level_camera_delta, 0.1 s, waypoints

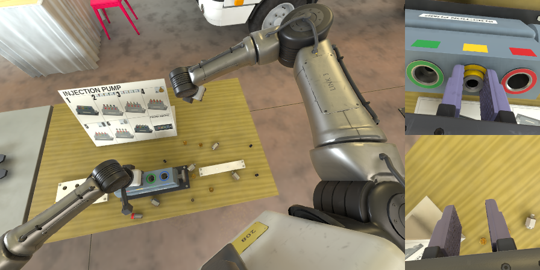R -26 518 403, 20 87 44, 91 0 -42, 33. L -266 618 54, 1 100 1, -100 1 -8, 23. Base. Camera 786, 0 93 38, 100 0 0

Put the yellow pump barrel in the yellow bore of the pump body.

R500501500 L500499500498500501510 B500500500
